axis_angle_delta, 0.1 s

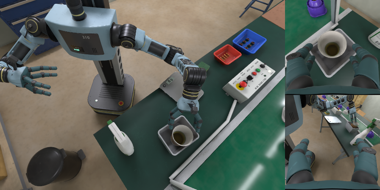R 370 -53 219, -20 90 -39, 89 33 30, 112, tips 19 -66 131, 19 66 131, -19 66 131, -19 -66 131. L 475 536 133, 69 0 -73, 1 -100 0, 96, tips 19 56 131, 19 -56 131, -19 -56 132, -19 56 131. Camera 650 366 723, -46 -4 -89, -11 99 2

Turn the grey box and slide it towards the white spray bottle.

right position: 0.0 0.0 0.0; rotation: 0.78 -0.48 -0.39 0.1
left position: -1.4 0.9 0.9; rotation: -0.81 0.17 0.57 4.9; gripper: 7.3; thumb: 0.0 -1.2 0.0; index: 0.0 1.2 0.0; middle: 0.0 1.1 0.0; ring: 0.0 -1.1 0.0
